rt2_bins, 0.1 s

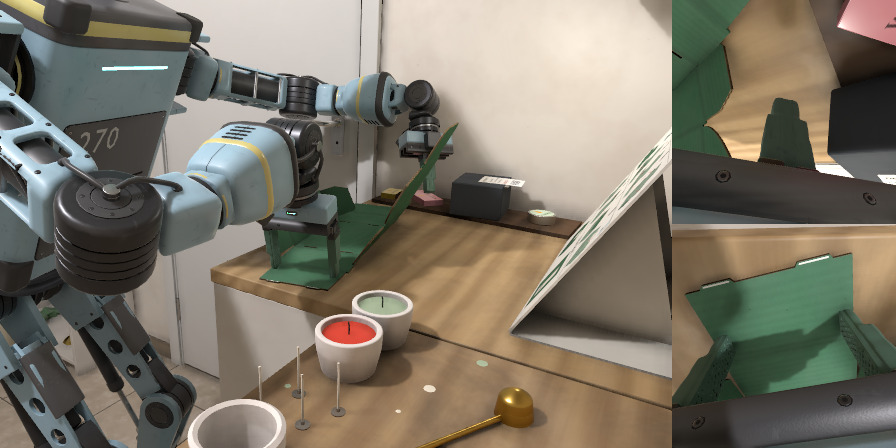R 435 -5 866, 2 21 -98, -100 10 0, 92. L 600 378 920, 17 -45 -87, 87 49 -8, 0. Base. Camera 678 -758 1185, -24 92 -30, 97 25 1

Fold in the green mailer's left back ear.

0 128 128 128 128 128 128 41 128 128 128 128 127 129 255 128 128 128
